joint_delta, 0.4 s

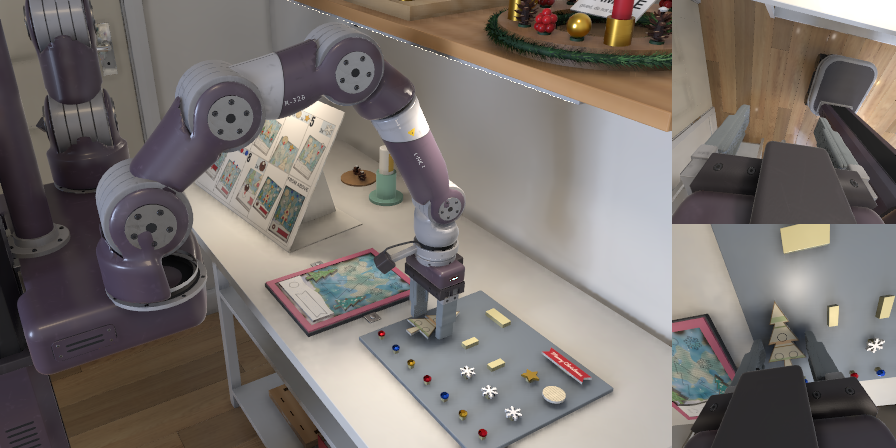R joints 7 43 24 86 1 27 -8, 480 -236 808, 0 1 -100, 0 -100 -1, 58. L joints 79 8 30 124 0 18 -80, 110 447 901, 0 -1 -100, 0 -100 1, 94. Torso joints 689. Base. Camera -91 -960 1495, 42 77 -48, 87 -49 -3

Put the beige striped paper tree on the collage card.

R499501499498499503502445 B500500500
